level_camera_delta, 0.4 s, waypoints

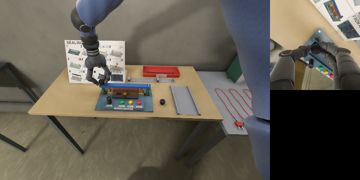R -210 454 554, 0 100 0, 80 0 60, 23, tips 0 -23 176, 15 23 178, -15 24 178. Base. Head -4 43. Camera 573, 0 69 72, 100 0 0

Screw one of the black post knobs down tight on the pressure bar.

R499499502500601499485t500511496i500491497m500489497 B500500500
